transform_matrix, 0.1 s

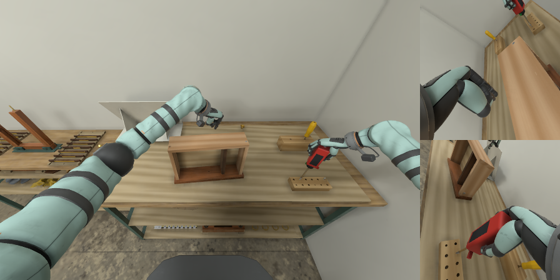R 478 -446 223, -2 7 -100, 72 69 4, 36, tips 3 15 103, 18 62 105, 5 65 106. L 598 -26 283, 16 3 -99, -46 89 -5, 0, tips 18 -37 68, 15 -40 105, 5 -37 63. Base. Head 0 42. Camera 86 -3 684, 73 0 -68, 0 -100 0
right matrix: -0.696 0.718 -0.017 0.478 0.715 0.695 0.074 -0.446 0.065 0.039 -0.997 0.223; gripper: 0.036; thumb: 0.003 0.015 0.103; index: 0.018 0.062 0.105; middle: 0.005 0.065 0.106
left matrix: -0.876 -0.456 0.158 0.598 -0.458 0.888 0.027 -0.026 -0.153 -0.049 -0.987 0.283; gripper: 0.000; thumb: 0.018 -0.037 0.068; index: 0.015 -0.040 0.105; middle: 0.005 -0.037 0.063
base: 0.000 0.000 0.000
head: -0.001 0.732

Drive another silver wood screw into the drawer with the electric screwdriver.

right matrix: -0.696 0.718 -0.016 0.477 0.715 0.695 0.074 -0.446 0.064 0.040 -0.997 0.230; gripper: 0.021; thumb: 0.006 0.037 0.098; index: 0.017 0.050 0.102; middle: 0.004 0.053 0.103
left matrix: -0.876 -0.456 0.158 0.598 -0.458 0.888 0.026 -0.026 -0.153 -0.050 -0.987 0.283; thumb: 0.018 -0.037 0.067
